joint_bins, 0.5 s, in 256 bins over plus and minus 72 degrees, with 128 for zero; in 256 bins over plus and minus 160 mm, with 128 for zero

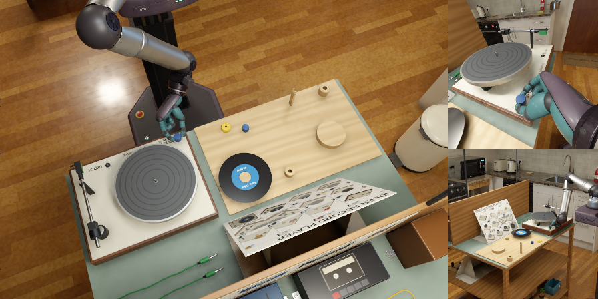R joints 26 84 29 119 29 -86 39, 480 -48 85, 68 10 -73, 15 -99 0, 10, tips 16 30 124, 16 64 125, 7 45 62, -10 43 56, -22 42 51. Torso joints 907. Base. Camera 1055 -77 1161, -40 13 -91, 33 94 0

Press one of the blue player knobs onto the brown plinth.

127 131 127 126 127 128 129 0 131 142 121 131 114 121 128 128 129 128 128 129 128 128 128 128 128 128 128
